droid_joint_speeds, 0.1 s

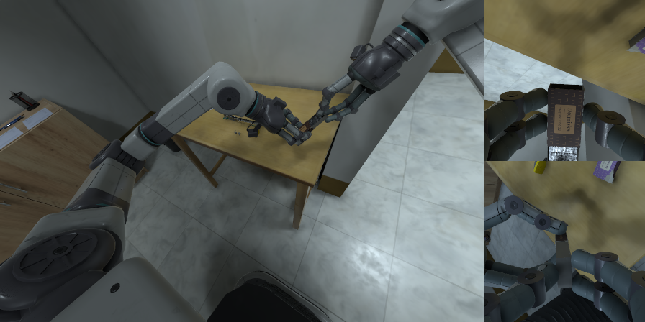R joints 96 4 -47 56 -89 103 -78, 649 97 149, -37 54 -76, 48 -59 -65, 8, tips 0 -12 146, 12 13 146, -12 13 146. L joints 71 62 -40 118 -96 64 80, 617 145 101, 41 -55 -72, 82 58 2, 25, tips 0 22 145, 12 -20 146, -12 -20 146. Torso joints 60. Camera 294 51 450, 39 46 -80, 50 -83 -23

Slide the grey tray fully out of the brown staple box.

[0.00, 0.00, 0.00, 0.00, 0.00, 0.00, 0.00, 1.00, 0.000, 0.000, 0.000, 0.000, 0.000, 0.000, 0.000, 0.000, 0.000, 0.00, 0.00, 0.00, 0.00, 0.00, 0.00, 0.00, 0.92, 0.000, 0.000, 0.000, 0.000, 0.000, 0.000, 0.000, 0.000, 0.000, 0.000]
